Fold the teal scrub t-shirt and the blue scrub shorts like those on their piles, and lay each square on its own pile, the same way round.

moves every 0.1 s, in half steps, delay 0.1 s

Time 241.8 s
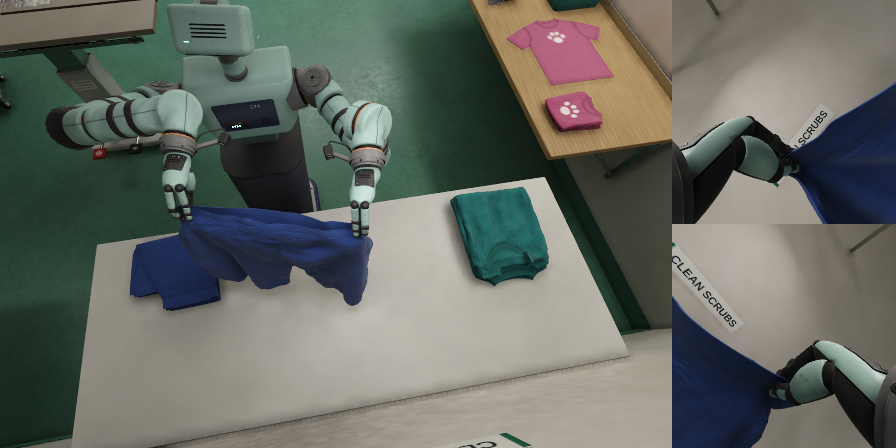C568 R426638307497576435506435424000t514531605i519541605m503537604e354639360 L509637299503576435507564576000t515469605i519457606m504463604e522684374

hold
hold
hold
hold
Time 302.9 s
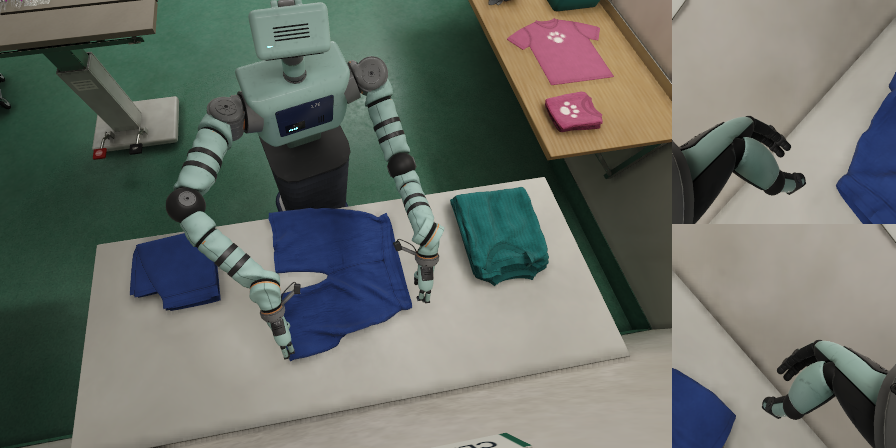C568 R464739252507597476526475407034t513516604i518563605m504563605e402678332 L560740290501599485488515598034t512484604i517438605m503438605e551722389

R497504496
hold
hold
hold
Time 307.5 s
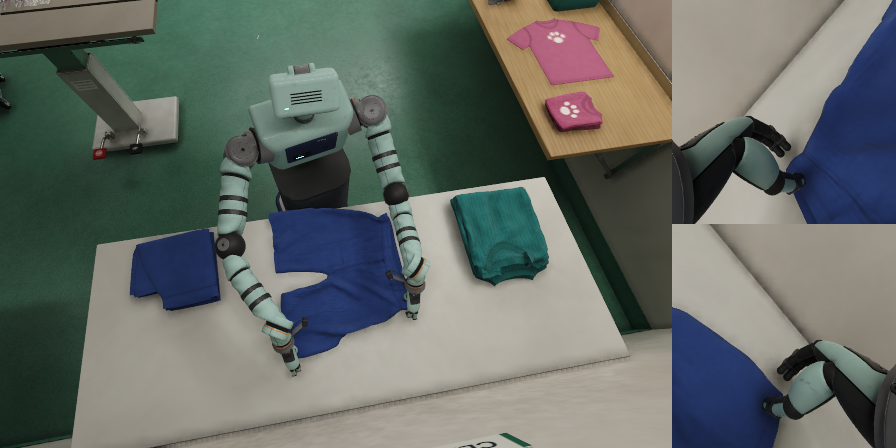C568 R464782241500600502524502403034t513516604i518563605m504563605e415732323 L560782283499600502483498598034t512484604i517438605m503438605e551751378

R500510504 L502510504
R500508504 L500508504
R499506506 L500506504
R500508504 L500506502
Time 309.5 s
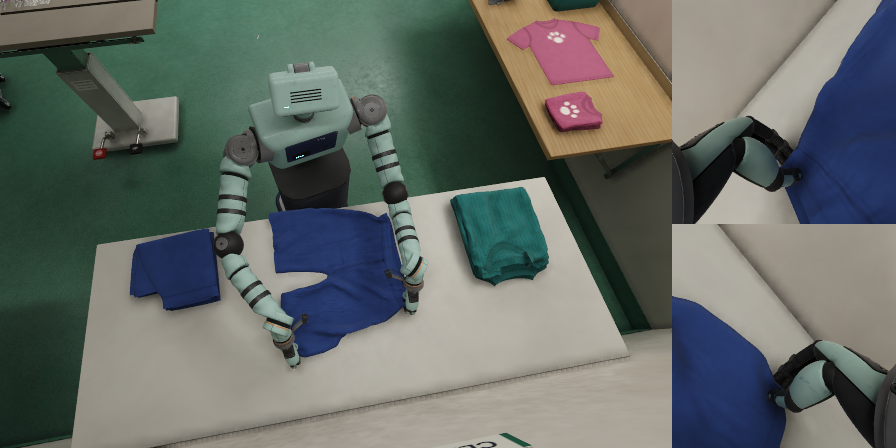C568 R464785243500600502524502403007t512528605i518548606m504547605e413734324 L560785285499600502483498599012t512476604i517450605m503453606e551753379

R499508508t500505500i500493499m500495500 L500506504t500495500i500505500m500506500
Rt500505500i500492498m500494500 Lt500495500i500505500m500506500
R500508504t500505500m500493499 L500506502t501494500i500505500m500506500
R500510504t501506498i499494498m500496498 L502506502t501499500i500506499m500505499
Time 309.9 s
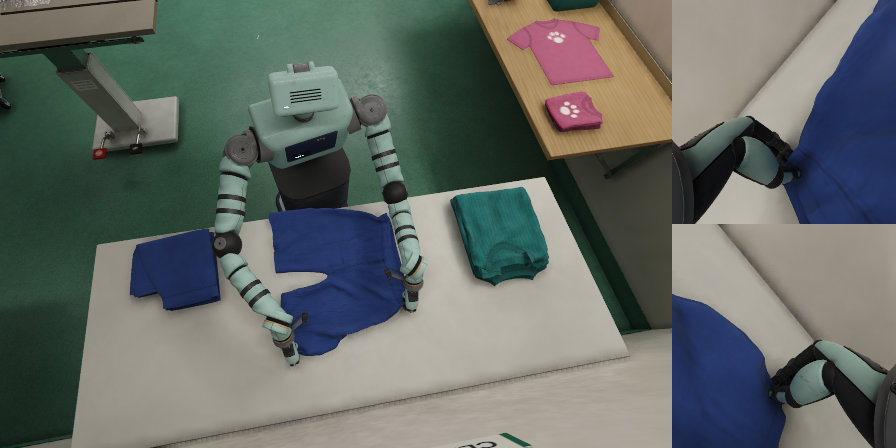C568 R464785244500600502524502403000t513530605i518542606m503543607e412734324 L559785286499600502483498599005t512474605i517455606m503458607e551754380

R500510504t502523491i498484493m501490495 Li500507498
Rt505536480i496475486m502485491 Lt501490497m501505497
Rt506541475i496472483m502483490 Lt503474490i498515493m501510494
Lt505462481i497523487m502515491
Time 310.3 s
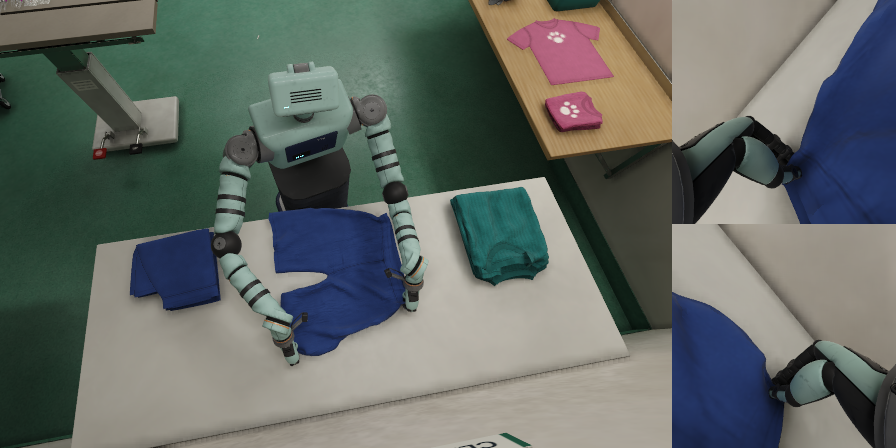C568 R464785244500600502524502403000t513531605i518541605m503543606e411734324 L560785286499600502483498599003t512474605i518458605m503460606e551754380

L500506502t506458476i497525484m501516489
Rt506540474i495472482
Rt506541474
R500506504 L500504502i497525484
R499498508m502484490 L500496504
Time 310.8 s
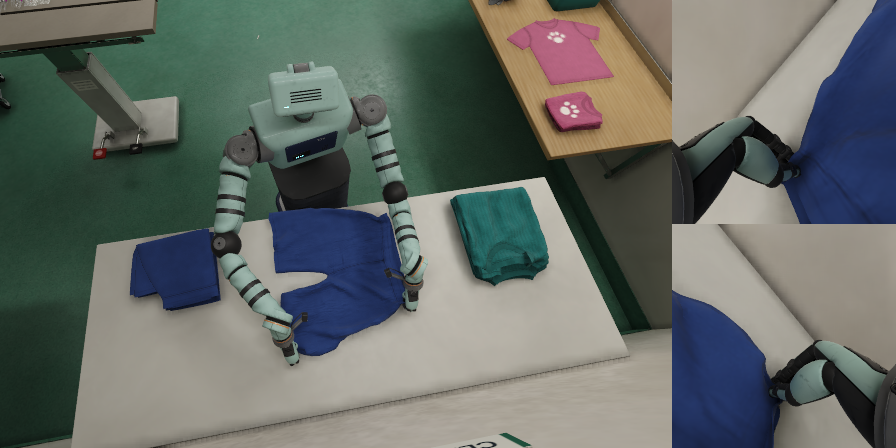C568 R464785244500600502524502403000t513532605i518541605m502541606e411734324 L559785286499600502483498599001t512473605i517459605m503459606e551754380

R499488512498502500500 L499488508498500500500
R496476516 L499480512t506459476
R495464522496502500500 L498472518496500498500
R493458527496502500500 L497468522494500497500
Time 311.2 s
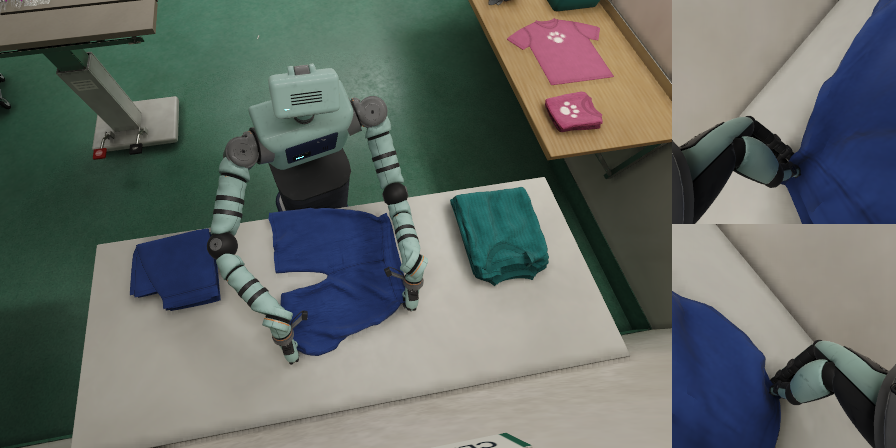C568 R463783246500600501523501403000t513534604i518541605m504539605e407733324 L559783286499600501483499599001t512473605i518459605m503459606e551756381

R492458529496500500500 L497472522496500500500i497526484
R494460530496500498500 L498472520496500500500
R494464530496502498500e475480503 L497474522496500500500
R494464532 L497476522496500500500
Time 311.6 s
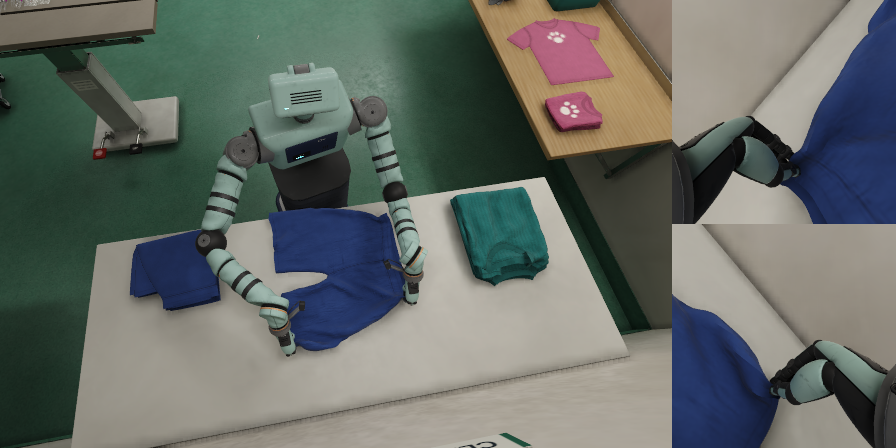C568 R462774251501600497522497403000t513534604i518541605m504539605e399730325 L559777290501600497483503598001t512472605i518459605m503459606e552759384

R494462534498500500500 L497476524496500500500
R492466535496500500500 L497476526496500500500
R491468537496500500500 L497476526496500500500
R491468537496500500500 L497480526
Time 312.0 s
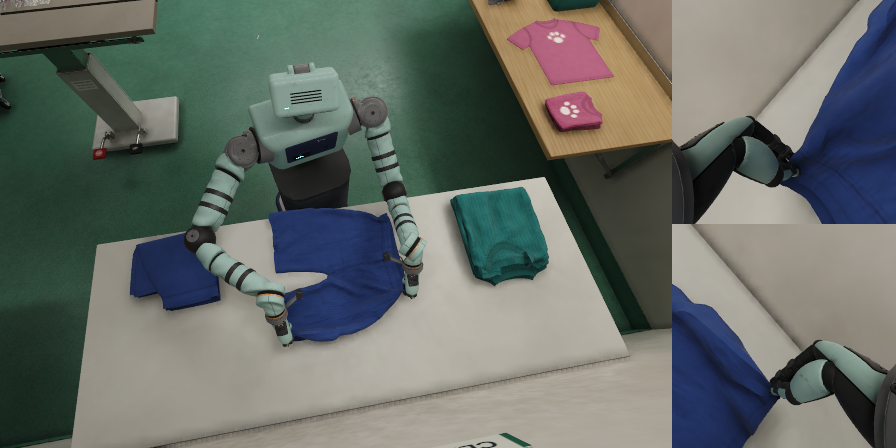C568 R460766259501600494521493403000t513534604i518541605m504539605e391724327 L558771296501600493483507598001t512472605i518459605m503459606e552763387

R491468537496502500500 L497480526496500500500
R493472537 L497484526e510510513
R494478536498500500500 L497486524498500500500e515508512
R495482528498500500500 L500488520498500500500
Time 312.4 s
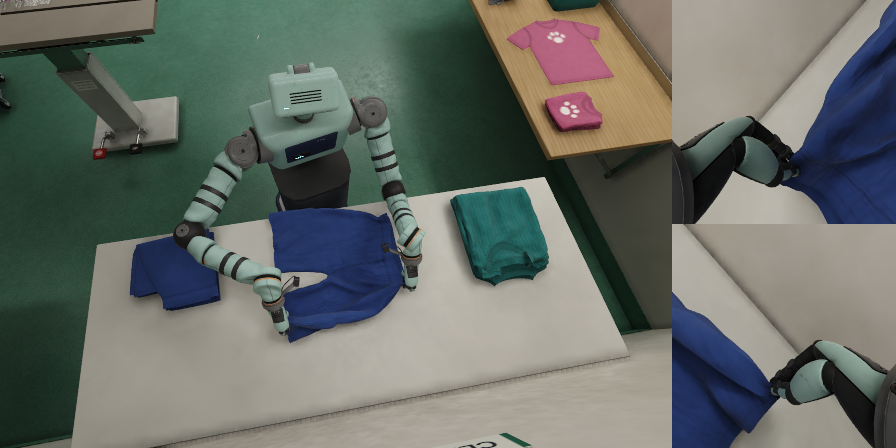C568 R458760266502600491521491403000t513534604i518540605m504539605e386721329 L557768300502600491483509598001t512472605i518459605m503459606e552766389

R496488520 L500492514
R499494510500500500500
R500496504
L500498502
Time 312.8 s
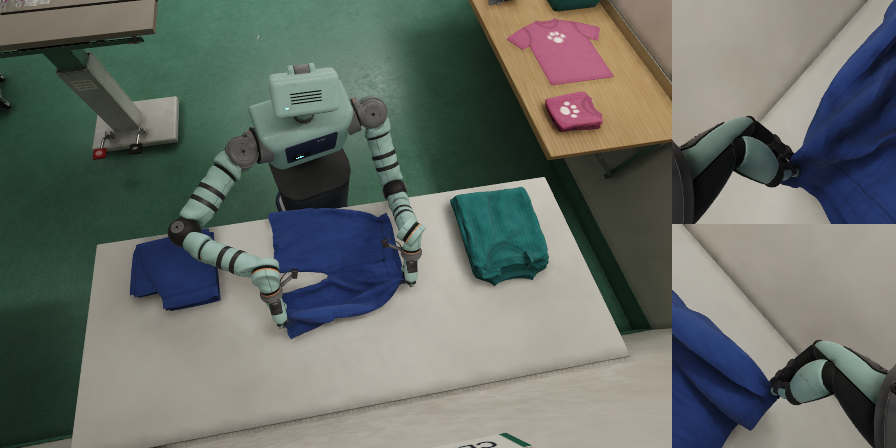C568 R457758270502599490521490403000t513534604i518540605m504539605e384720330 L557767303502599490483510598001t512472605i518459605m503459606e553767391

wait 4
R502496502
hold
hold
R500496502
hold
R499490508498500500500 L499494506498500500500
R498484516 L499488512
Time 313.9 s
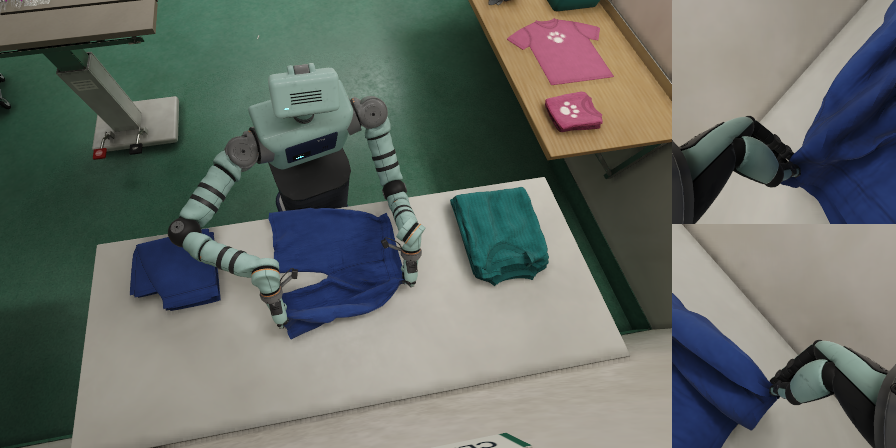C568 R457758270502599490521490403000t513534604i518540605m504539605e383720330 L557767303502599490483510598001t512472605i518459605m503459606e553767391

R495476522498502500500 L498484516496500500500
R495470528496502500500 L500482520496500500500
R494466534496500500500 L499480524496500500500
R491462537496500500500 L497476526496500500500
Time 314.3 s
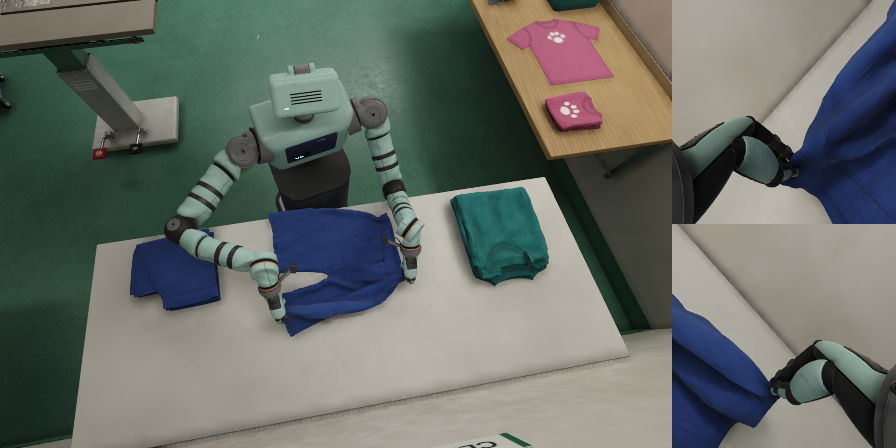C568 R456753275503599487520487403000t513534604i518540605m504539605e380716332 L556764306502599487483513598001t512472605i518459605m503459606e553769392

R491462537494502499500 L497474528496500500500
R493464539 L497476528496500500500
R493464539496500500500 L497476528496500500500
R491464539496500500500 L497476528494500499500
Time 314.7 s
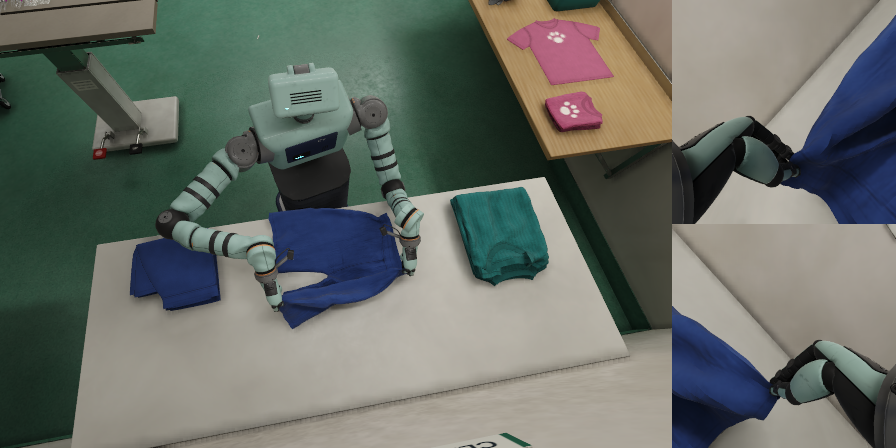C568 R454746282503599484519484403000t513534604i518540605m504539605e377713334 L555760311503599484483516597001t512472605i518459605m503459606e552770393

R491464541496502500500 L496474530494500499500e513502510
R493466541494502497500 L496474530496500500500e527496511
R493466541494502499500 L498474530496500500500e521498511
R491468541496502500500 L498474532494500499500
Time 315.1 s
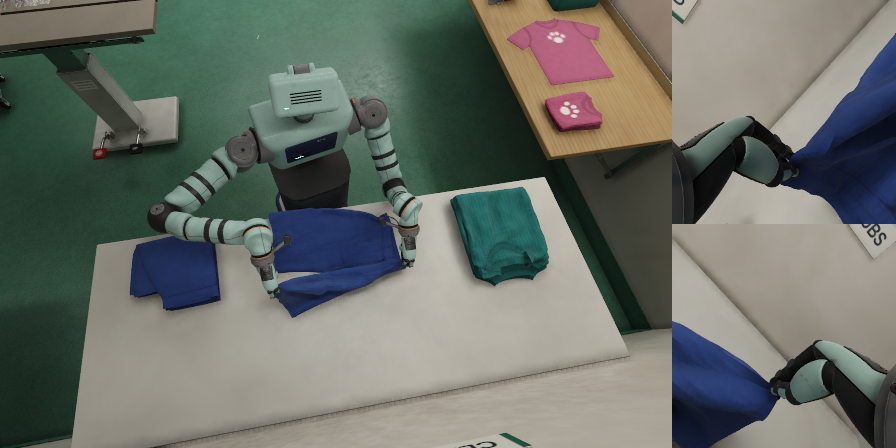C568 R452739290504598480518479404000t513534604i518540605m504539605e373708337 L554754316504598480483520596001t512472605i518459605m503459606e555771396

R491468543496500500500 L496474532494500499500
R491468543494500499500 L496474532496500500500
R491470541 L496474530496502500500
R493474537496502500500 L497476528496500500500
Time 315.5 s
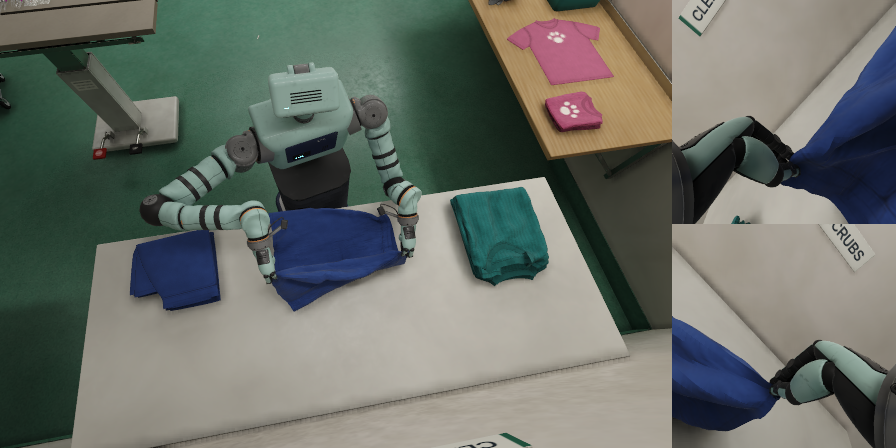C568 R450732299504597476517475405000t513534604i518540605m504539605e370703341 L554749323504597476483524595001t512472605i518459605m503459606e555772397

R496478530496502500500 L497480524496500500500
R497484524498500500500 L498486518496500500500
R498490516 L501490512
L499494506
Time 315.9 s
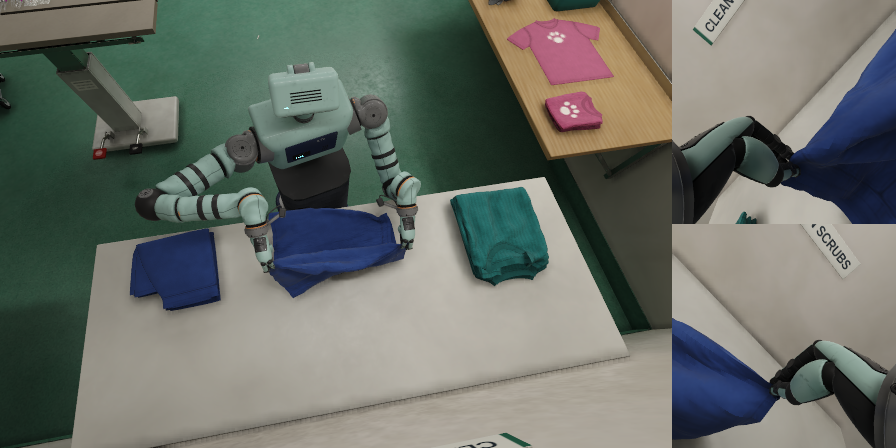C568 R449728306505596473517473405000t513534604i518540605m504539605e368699343 L553745328505596473483528595001t512472605i518459605m503459606e554773398

R500496502
hold
hold
hold
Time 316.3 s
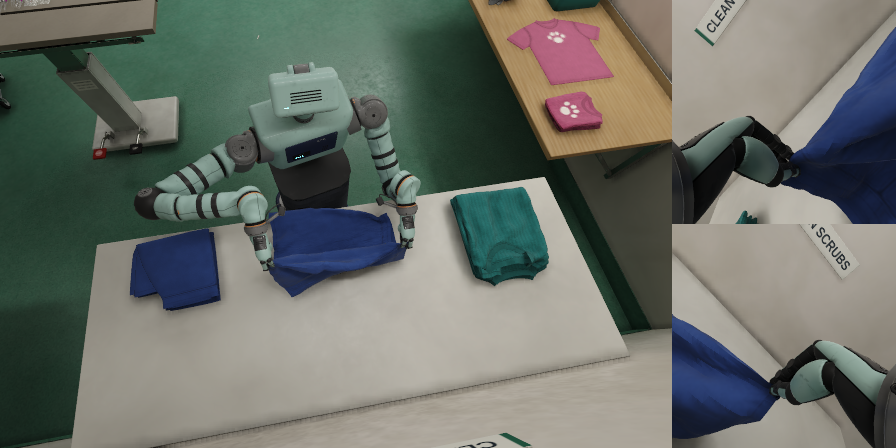C568 R449728306505596473517473405000t513534604i518540605m504539605e368699344 L553745328505596473483528595001t512472605i518459605m503459606e554773397

hold
hold
hold
hold
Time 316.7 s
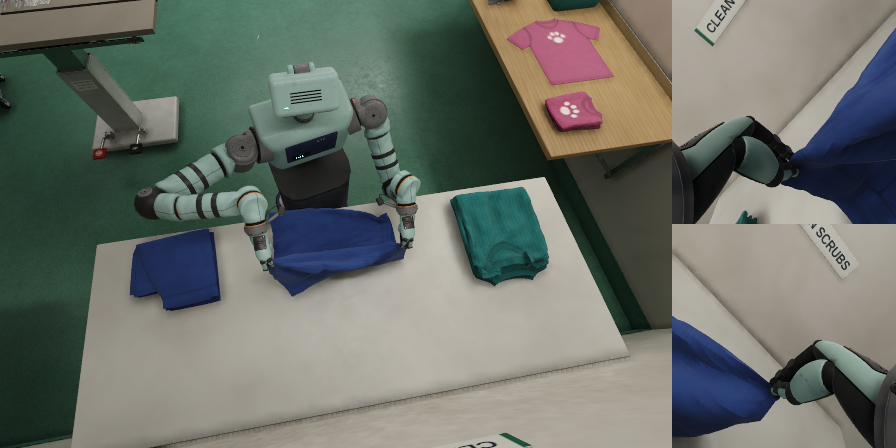C568 R449728306505596473517473405000t513534604i518540605m504539605e368699344 L553745328505596473483528595001t512472605i518459605m503459606e554773397

hold
hold
hold
hold
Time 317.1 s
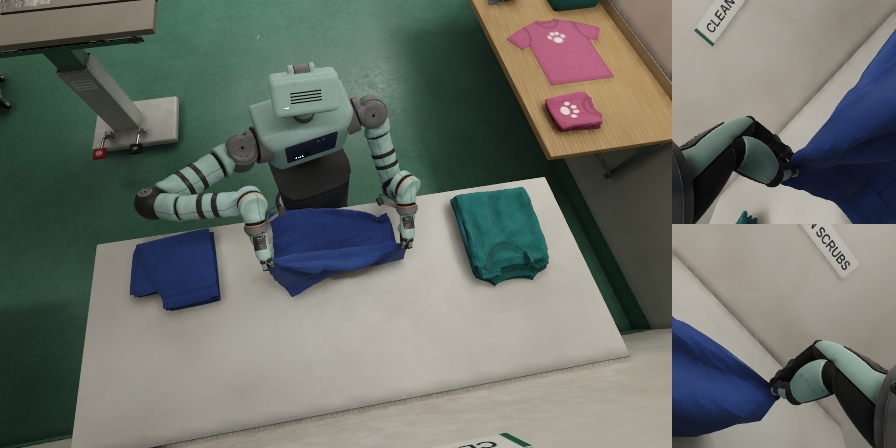C568 R449728306505596473517473405000t513534604i518540605m504539605e368699343 L553745328505596473483528595001t512472605i518459605m503459606e554773397

hold
hold
R502496502 L502496502
R502496500 L502496500 B499500500
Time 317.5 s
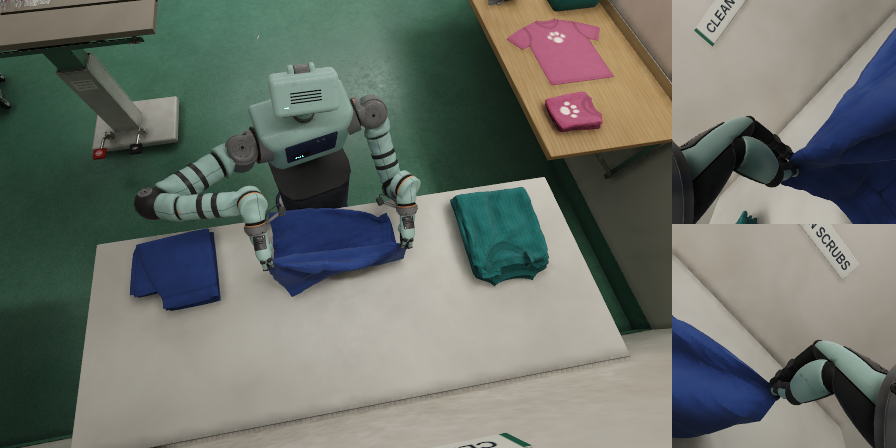C568 R449728306505596473517473405000t513534604i518540605m504539605e368699343 L553745328505596473483528595001t512472605i518459605m503459606e554773397

R502496496 L502496498 B497501499
R502496496 L502496498 B496501498
R504494497 L504494498 B495501498
R505496491 L505496495 B494502498
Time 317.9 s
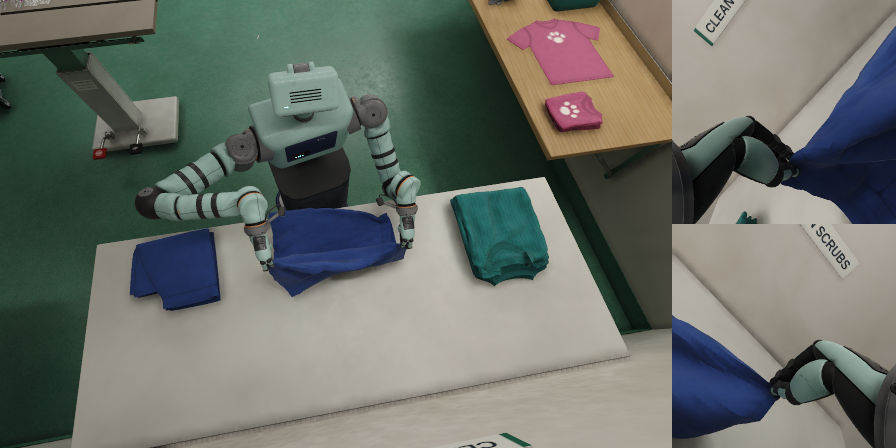C568 R448728306505596473516473405000t513534604i518540605m504539605e368700344 L553745328505596473484528595001t512472605i518459605m503459606e554772398

R508496487498498500500 L507496493500498500500 B493502498
R510496487 L509496491 B493502498
R508496485 L507496489 B492502497
R508496483 L508496487 B490503497
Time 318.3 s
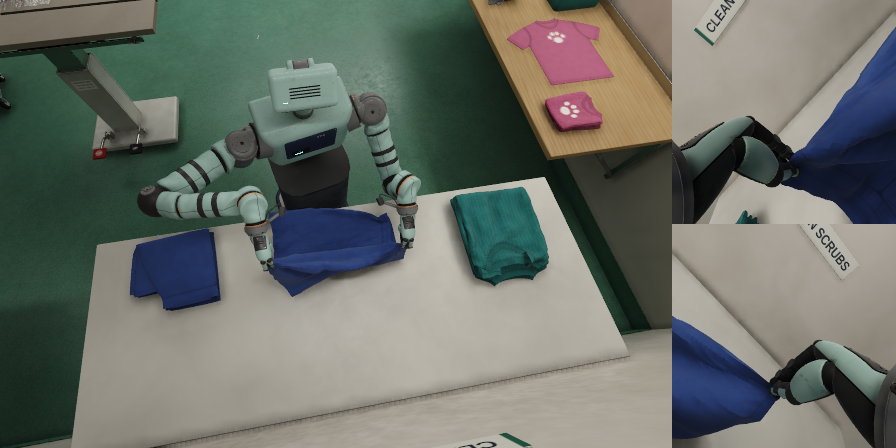C568 R449728306505596473516472405000t513534604i518540605m504539605e368701346 L553745328505596473483527595001t512472605i518459605m503459606e554771400

R510496483500498500500 L508496487498498500500 B489503497
R510494481 L510496487 B489503496
R511496477 L510496485500498500500 B488503495
R513498475498498500500 L510496481500498500500 B487504496
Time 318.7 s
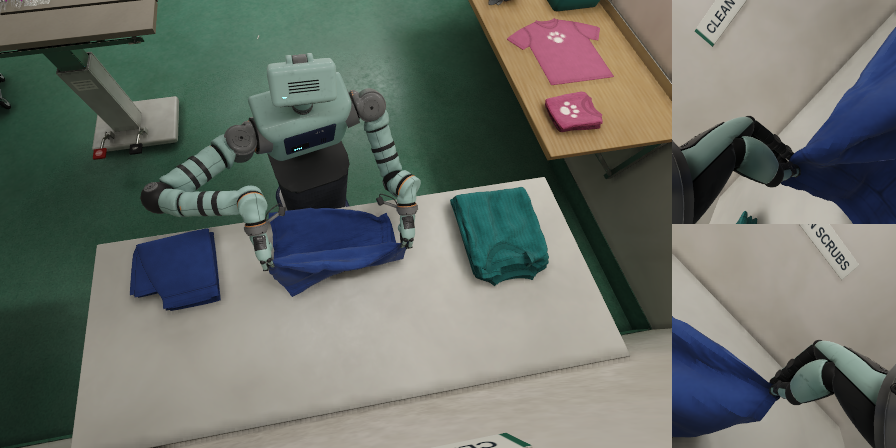C568 R449728306504596473516473405000t513534604i518540605m504539605e369703350 L553745328505596473483528595001t512472605i518459605m503459606e555770402

R513496475 L510496481 B487504496
R513496475500498500500 L512496481498498500500 B486504495
R513496473500498500500 L513496479 B485504495
R514496471 L510496481500498500500 B485504495
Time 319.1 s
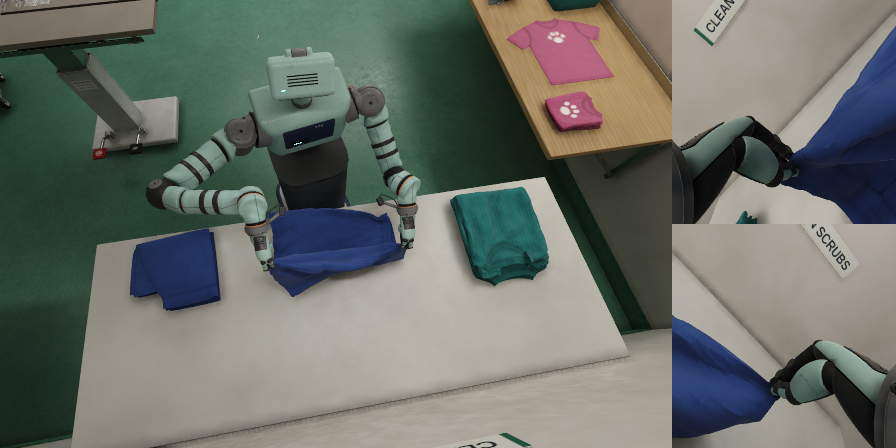C568 R449728306504596473516473405000t513534604i518540605m504539605e370705354 L553745328505596473483528595001t512472605i518459605m503459606e555767406

R514496471498498500500 L513496479 B485504495
R514496469498496500500 L513496477498498500500 B485504495
R514496469 L513496477498498500500 B484505495
R514496469500498500500 L513496477500498500500 B484505494
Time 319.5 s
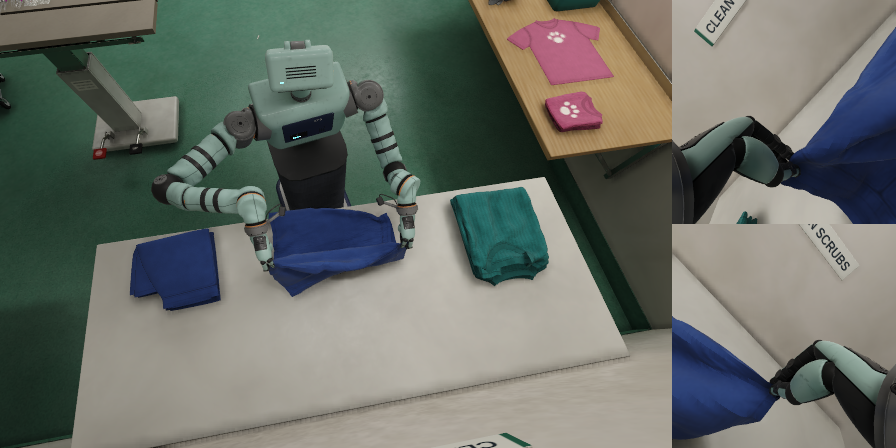C568 R449728306505596473517473405000t513534604i518540605m504539605e372708361 L553745328505596473483528595001t512472605i518459605m503459606e555764410

R516494472 L513496479500498500500 B484504494
R514496471498498500500 L513496479498498500500 B484504495
R514498469 L513496477498496500500 B484505495
R516496470498498498500 L513496477 B484505495
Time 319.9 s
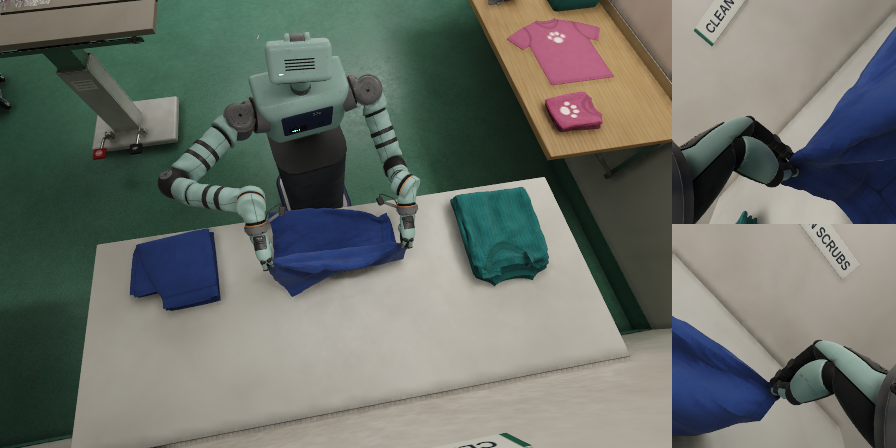C568 R449728306504596473516473405000t513534604i518540605m504539605e374709365 L553745328505596473483527595001t512472605i518459605m503459606e554761413

R516494472 L513496479 B485504495
R514496471500498500500 L513496479500498500500 B485504495
R512496471 L513496479 B485504495
R511496473498498500500 L510496481498498500500 B485504495
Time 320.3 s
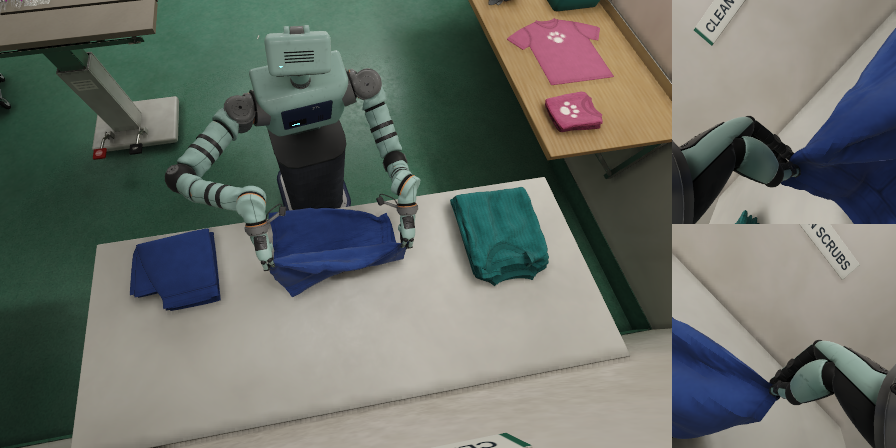C568 R449728306505596474516473405000t513534604i518540605m504539605e378711372 L553745328505596473484527595001t512472605i518459605m503459606e554757418

R513496475 L510494483 B486504495
R511496477498498500500 L510496481500498500500 B487504495
R513496477 L510498483500498500500 B488503496
R511496477500498500500 L510496483 B488503496
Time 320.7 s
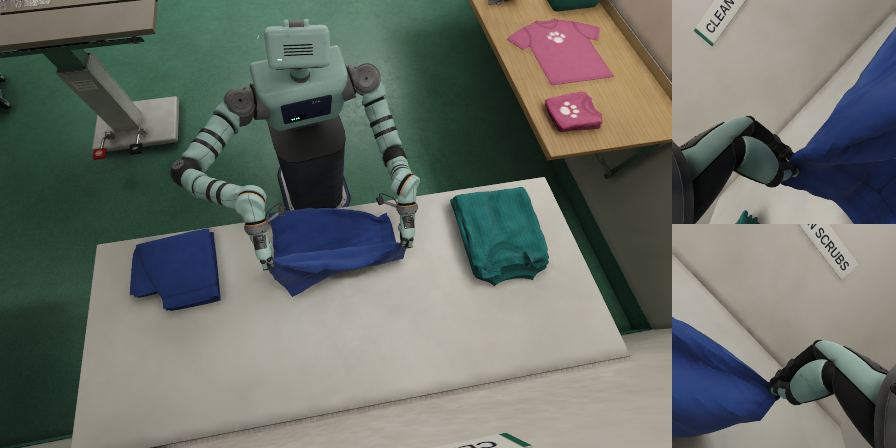C568 R449728306505596473516472405000t513534604i518540605m504539605e380712376 L553745328505596473483527595001t512472605i518459605m503459606e553755420

R511496479 L508496485498498500500 B489503496
R508496483498498500500 L507496489 B490503496
R508496485 L507496489 B491503497
R508496485 L507496489500498500500 B491503497
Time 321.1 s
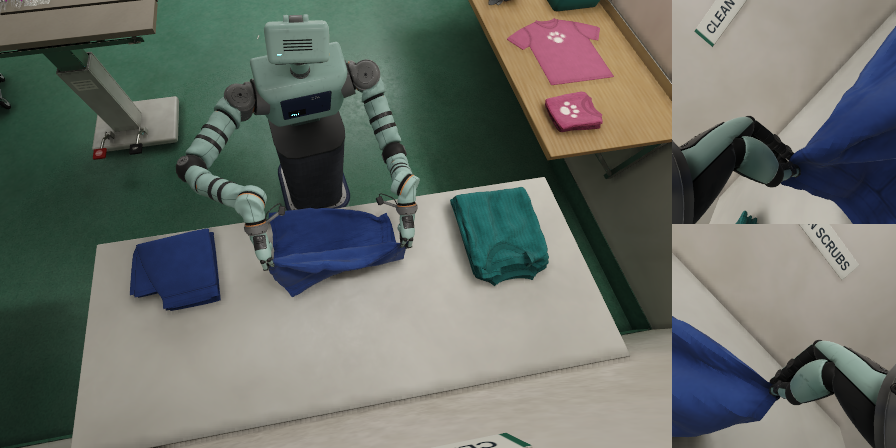C568 R448728306505596473516473405000t513534604i518540605m504539605e383713381 L553745328505596473484528595001t512472605i518459605m503459606e552752422

R508496487 L507496491 B492502498
R505496491500498500500 L505496495 B494501498
R505496493 L503494494 B495501498
R503496492 L503496494 B496501498
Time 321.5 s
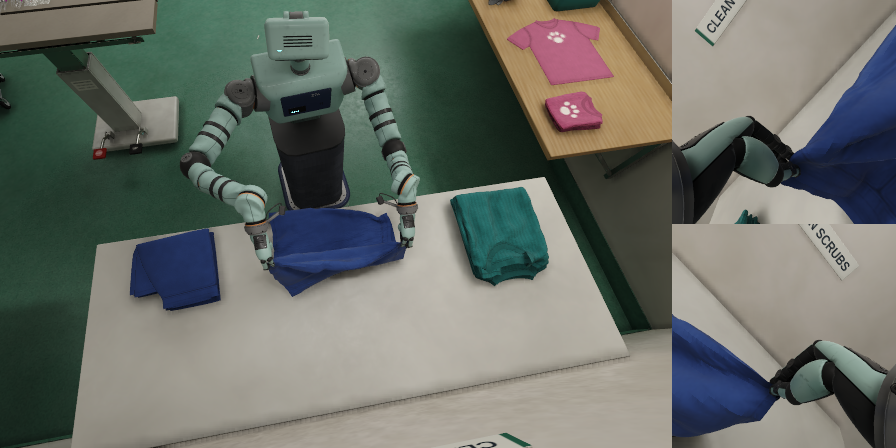C568 R449728306505596473517473405000t513534604i518540605m504539605e385713383 L553745329505596473483528595001t512472605i518459605m503459606e552750424

R502496496 L502496498 B497501499
R502496500 L502496500 B498501500
hold
R500496502
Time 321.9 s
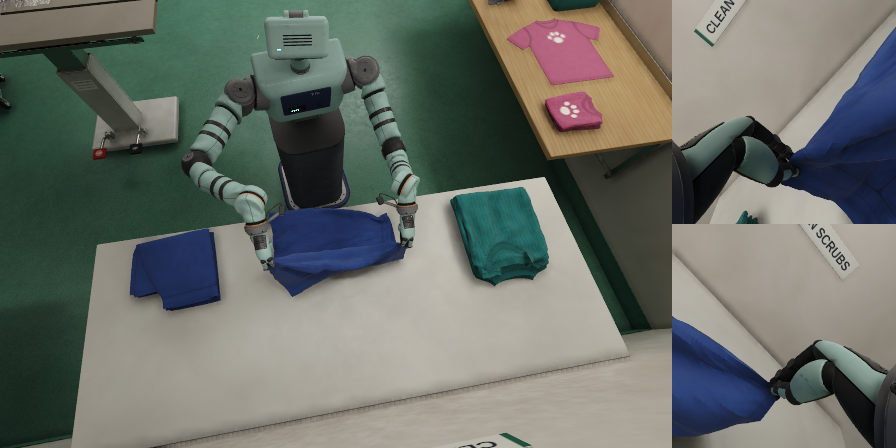C568 R449728306505596473517473405000t513534604i518540605m504539605e386713385 L553745328505596473484528595001t512472605i518459605m503459606e552749425

hold
hold
hold
hold
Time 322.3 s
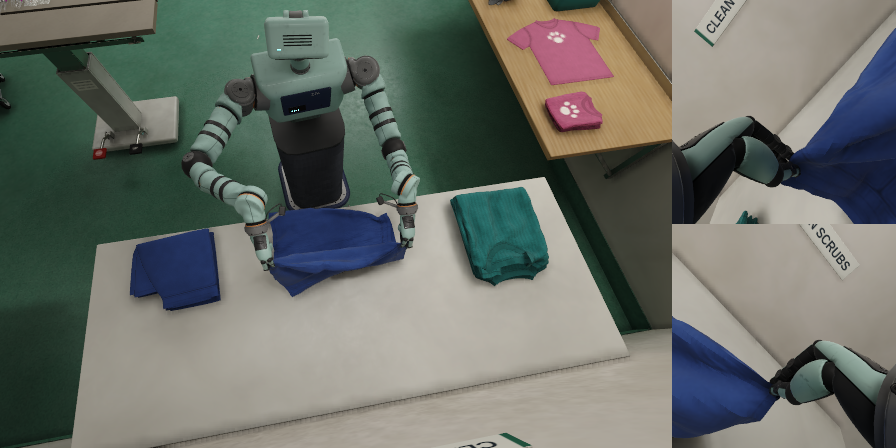C568 R449728306505596473517473405000t513534604i518540605m504539605e386713385 L553745328505596473484528595001t512472605i518459605m503459606e552749425

hold
hold
R500498504 L500498504
R497502512498500500500 L499500510498500500500
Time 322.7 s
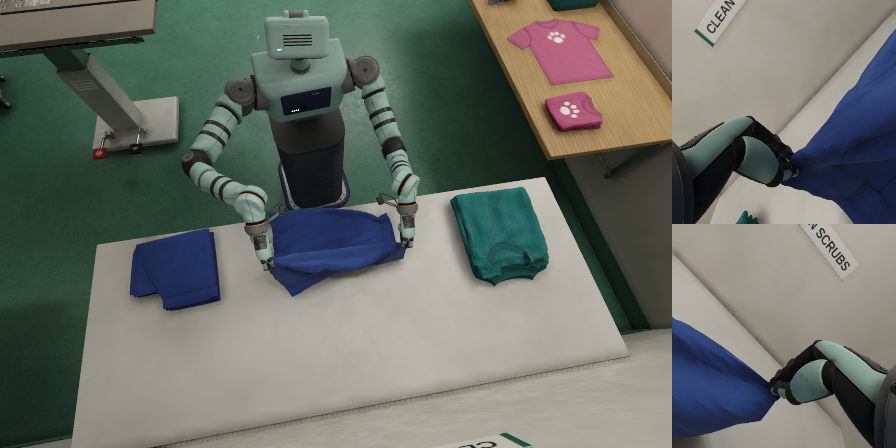C568 R449728306505596473517473405000t513534604i518540605m504539605e386714385 L553745328505596473484528595001t512472605i518459605m503459606e552749425

R493508523496500500500 L498504518496500500500
R492514533494500499500 L497510524494500499500
R489522541494500499500 L496514530494500499500
R486526547494498499500 L496516534492498499500
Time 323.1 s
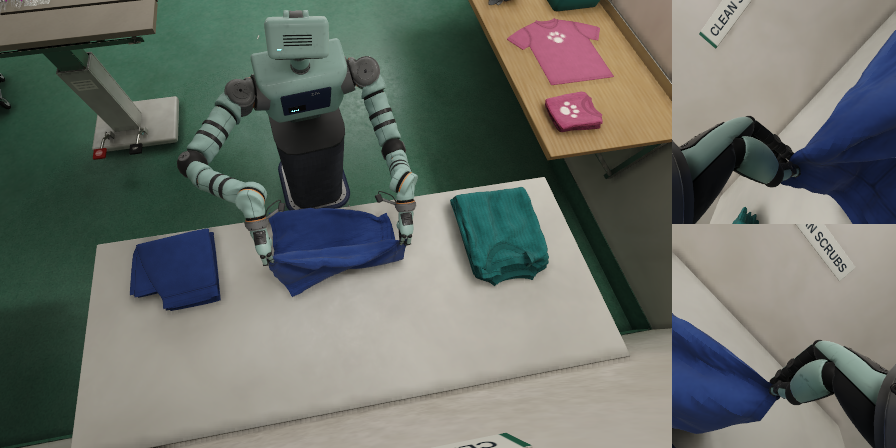C568 R447732312505595469516469406000t513534604i518540605m504539605e379716387 L552748333505595469484531594001t512472605i518459605m503459606e553755429

R484528548492498497500 L496520536492498499500
R486530549492500497500 L494522536492500499500
R486530549492500499500 L494522536492500499500
R486532549494500499500 L496522534494500499500
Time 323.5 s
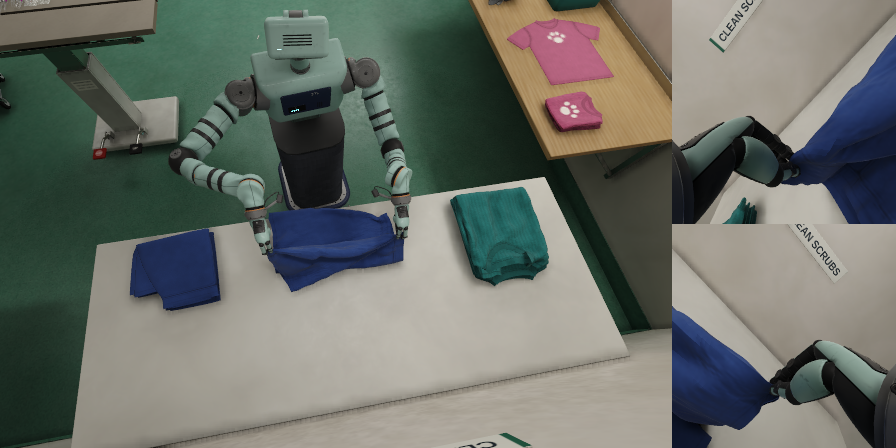C568 R444739321507593464517463409000t513534604i518540605m504539605e372719391 L551753339506593464483537591001t512472605i518459605m503459606e553763434

R488532549494500499500 L496520532494500499500
R488532549494500499500 L496520534494500499500
R488532547496500500500 L496522534494500497500
R490532547496500500500 L496522532494500499500
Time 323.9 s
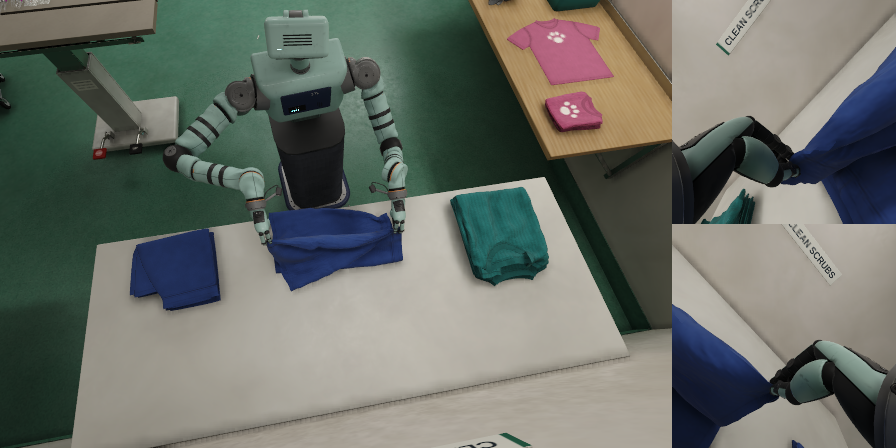C568 R441747332507591459516458411000t513534604i518540605m504539605e364722397 L550758346507591459483541590001t512472605i518459605m503459606e554770442

R490534549494500499500 L496522532494500499500
R490534549494500499500e482512518 L494520532494500499500
R490534547494500499500 L496520532494500499500
R493534545494500499500 L496522532494500499500
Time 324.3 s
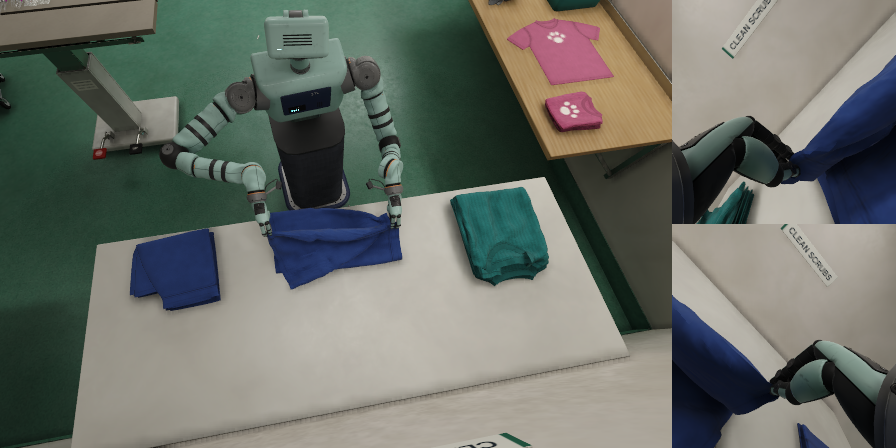C568 R438756343508589454516454413000t513534604i518540605m504539605e358726402 L549764353508589454484546587001t512472605i518459605m503459606e554778453

R492536547494500499500 L496522532494500499500
R492536547494500499500 L496522530494500499500
R494534546494500497500 L496522530494500499500
R495532544496500498500 L497520528496500500500
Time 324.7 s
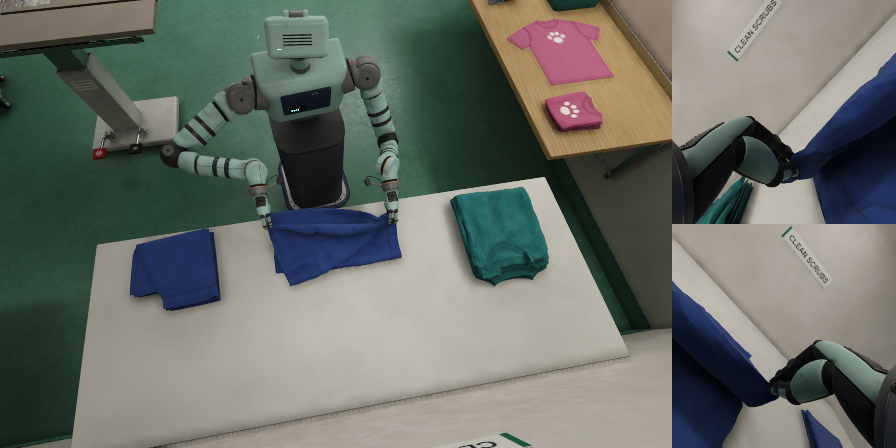C568 R437763352509586451516450415000t513534604i518540605m504539605e356730406 L548769359509587451484550585001t512472605i518459605m503459606e553782460

R495530540496500500500 L497516524496500500500
R496524530 L498514518496500498500
R497518522498500500500e499512506 L498508514
R498508514e500504502 L499502508498500500500
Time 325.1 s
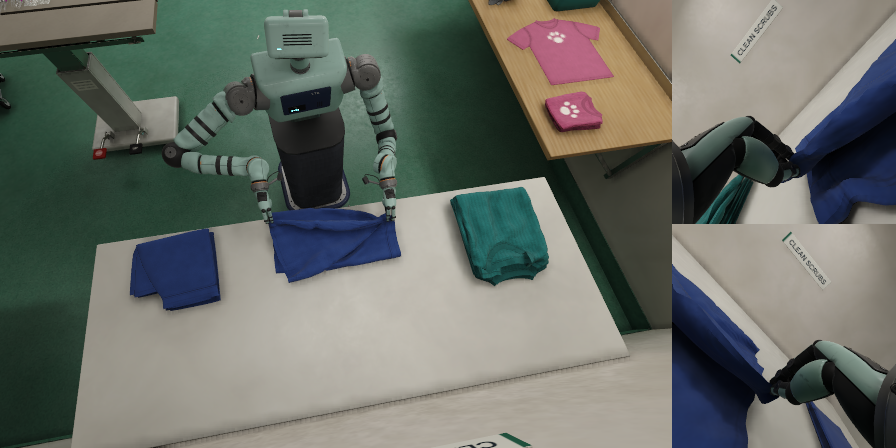C568 R436770359510585448515448416000t513534604i518540605m504539605e354736409 L547773363510585448485553584001t512472605i518459605m503459606e553785467

Re502502500 L500500504
hold
hold
R499498508498500500500 L499498506
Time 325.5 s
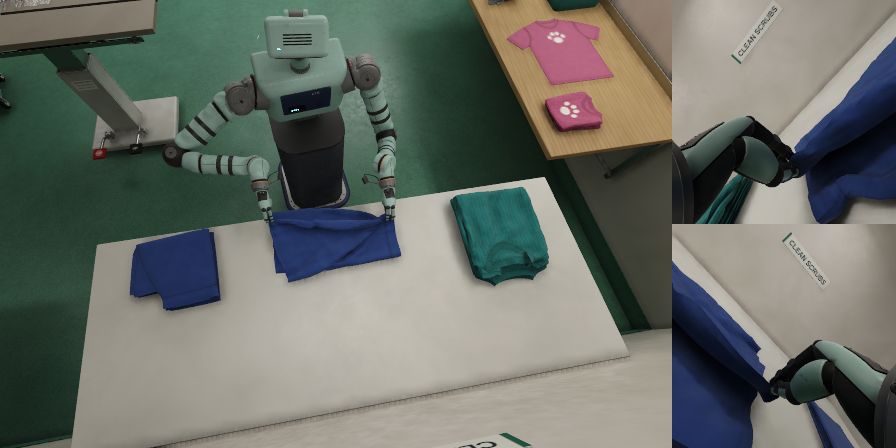C568 R436771360510585448515447416000t513534604i518540605m504539605e353736410 L547773364510585448485553583001t512472605i518459605m503459606e552786468

R496500516496500500500 L499500510496500500500
R493502523494500499500 L498502514494500499500
R493504527494500499500 L498504518494500499500
R497506528494500499500e492546531 L498506518494500499500
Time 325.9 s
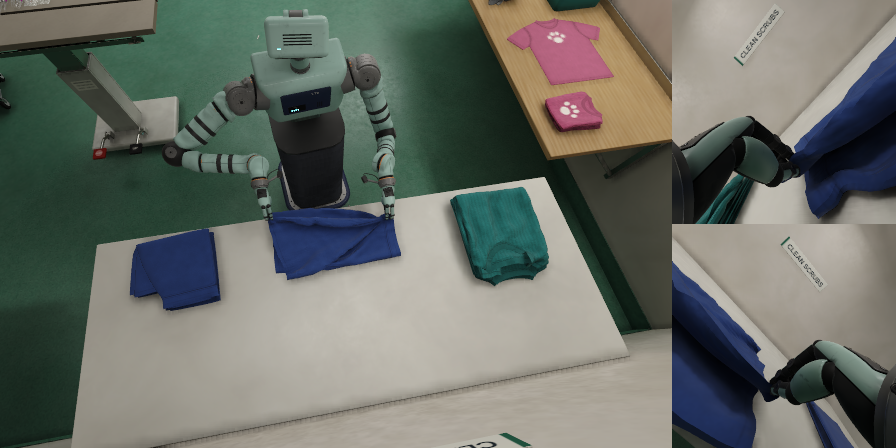C568 R434772364510583446515445418000t513534604i518540605m504539605e352738412 L546774366510583446485555582001t512472605i518459605m503459606e552787471

R503510529494498497500e500630587 L498506516494500499500
R495512528492500497500e514668635 L496508518494500499500
R481514524490502499500e528636638 L496512518492500499500
R485516522490502501500e520578601 L496512516490500499500
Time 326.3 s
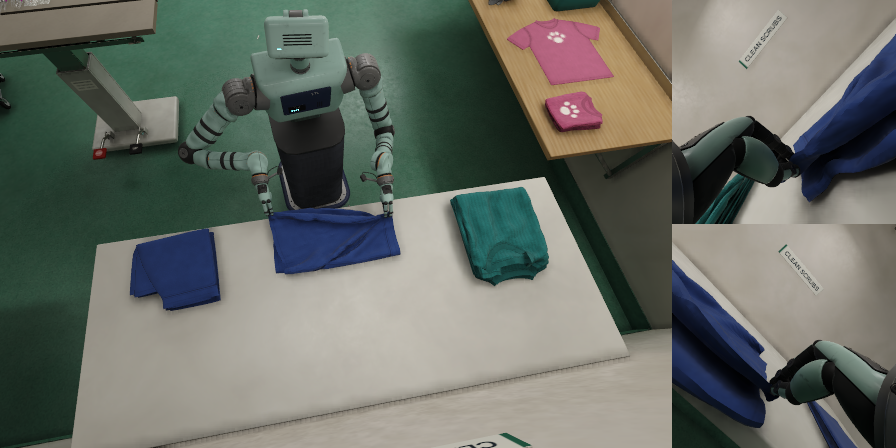C568 R434774369512581442515441420000t513534604i518540605m504539605e353760429 L546776369511581442485559579001t512472605i518459605m503459606e551788477

R494520519490502499500 L498512514492502499500
R498518516492502499500 L499510512494502499500
R499514512494500499500 L499508508496500500500
R499506508 L499504506
